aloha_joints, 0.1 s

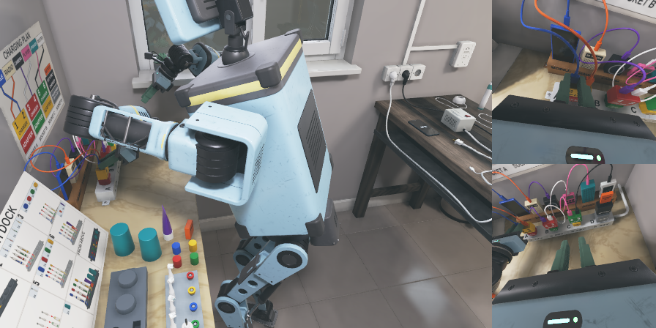R joints 77 58 -47 127 -120 72 31, 513 -210 1054, 61 35 -71, 50 -87 1, 19. L joints 116 -1 -124 99 -133 99 137, 534 61 929, 75 44 -49, 50 -87 -2, 15. Torso joints 453. Base. Camera -177 796 1580, 23 -78 -58, -96 -29 2
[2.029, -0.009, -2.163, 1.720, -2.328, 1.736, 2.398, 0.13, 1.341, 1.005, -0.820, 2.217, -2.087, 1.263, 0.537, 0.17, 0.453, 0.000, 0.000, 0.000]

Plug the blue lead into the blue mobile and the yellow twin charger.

[2.029, -0.009, -2.163, 1.720, -2.329, 1.736, 2.399, 0.22, 1.340, 1.005, -0.820, 2.217, -2.087, 1.262, 0.537, 0.17, 0.453, 0.000, 0.000, 0.000]
